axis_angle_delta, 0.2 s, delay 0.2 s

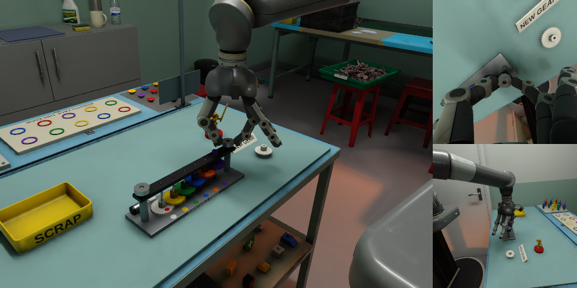R 571 -1 115, 0 0 -100, -53 -85 0, 24, tips 0 -25 175, 30 111 168, 0 22 177, -30 109 170. Base. Camera 34 471 493, 68 -55 -49, -62 -79 3

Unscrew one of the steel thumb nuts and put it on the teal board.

position: 0.0 0.0 0.1; rotation: 0.00 0.00 1.00 45.6; gripper: 0.9; thumb: 0.0 0.7 -0.2; index: 0.0 -0.3 0.2; middle: 0.0 -1.0 -0.3; ring: 0.0 -0.6 0.3
base: 0.0 0.0 0.0
